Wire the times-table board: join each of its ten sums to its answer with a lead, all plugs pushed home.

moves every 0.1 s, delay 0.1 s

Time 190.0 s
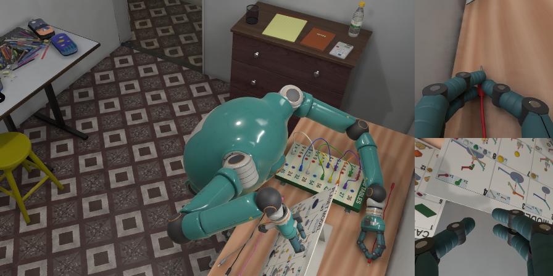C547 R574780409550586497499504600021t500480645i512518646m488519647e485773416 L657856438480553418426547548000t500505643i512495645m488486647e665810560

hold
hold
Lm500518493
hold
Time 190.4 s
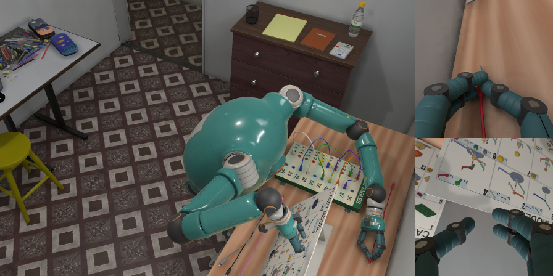C547 R574780409550586497499504600021t500480645i512518646m488519647e485773416 L657856438480553418426547548000t500504643i512497644m488486647e665810560

L500495501502500500500t500486492i500511494m500522490
L500478501503500500500t500484491i500512493m500523489
L497457503510500498500t500486493i500510495m500520491
L495443509523498496500t500492496i500504498m500515494
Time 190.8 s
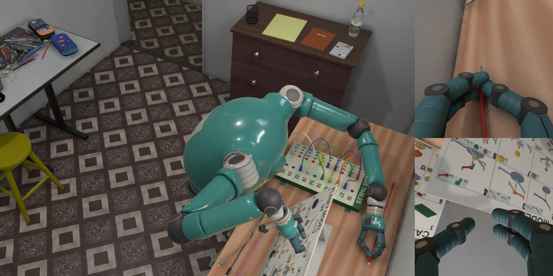C547 R574780409550587497499504600021t500480645i512518646m488519647e485773416 L657852438480555419426546549000t500504643i512498644m488487647e667806560

L493446521533496494500t500494498i500502499m500513495
L489460535537495493500t500492496i500504498m500515494e491427480
L487477545539494492500t500489495i500507497m500517493
L486489549541494491500t500486493i500509496m500518492
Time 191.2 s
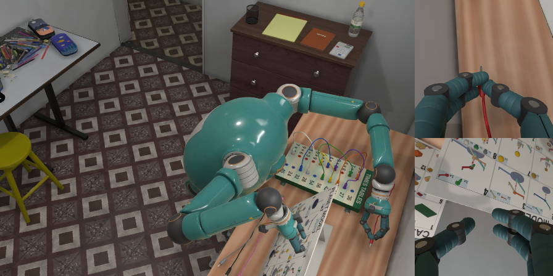C547 R574780409550586497499504600021t500480645i512518646m488519647e485773416 L654831448490585449427529562000t500505644i512498644m488487647e667776553

L485497550541494491500t500484491i500510495m500520491
L485500550540494490500t500482490i500511494m500522490
L491505552539494489500t500483490m500522489
L499512553538494488500t500482490i500511494m500523489
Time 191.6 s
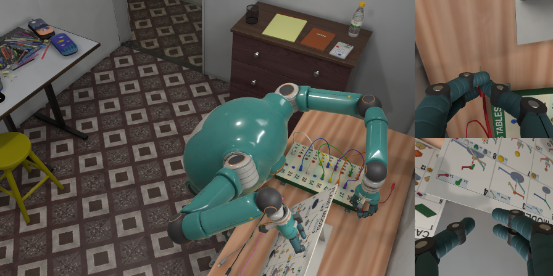C547 R574780409550587497499504600021t500480645i512518646m488519647e485773416 L649829471507600505423502563000t500504643i512499644m488488647e658761542

L508518556532495490500e494504490
L516521560523497493500t500483490e507505508
L517518552513498496500e513502519
L512512535e512501519
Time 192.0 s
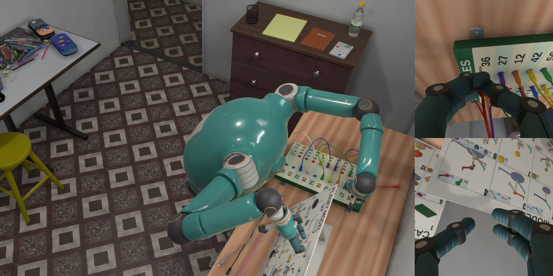C547 R574780409550586497499504600021t500480645i512518646m488519647e485773416 L652835497520585549417488555000t500504643i512499644m488488647e656761538

L506506518502500500500
L502503506t500489494i500507497m500519492
Lt500495498i500502499m500514494
hold
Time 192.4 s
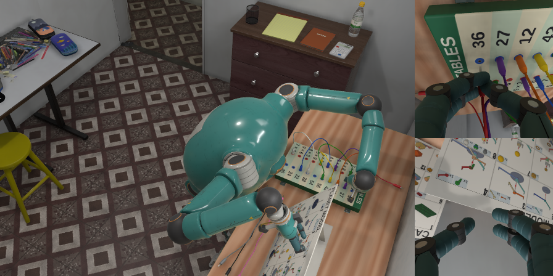C547 R574780409550586497499504600021t500480645i512518646m488519647e485773416 L656838507521582553417487554000t500504643i512499644m488488647e659761544

L499500500m500513495
hold
hold
L500500500
